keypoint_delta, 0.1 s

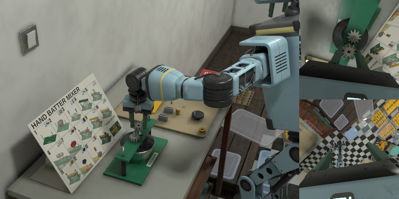R 675 721 2006, 0 100 0, 77 0 64, 110. L -38 915 1260, 0 100 1, -97 0 23, 40. Base. Camera 1067, 0 53 85, 100 -1 0

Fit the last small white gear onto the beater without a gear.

R500500500 L500505500508500498492500502 B500500500
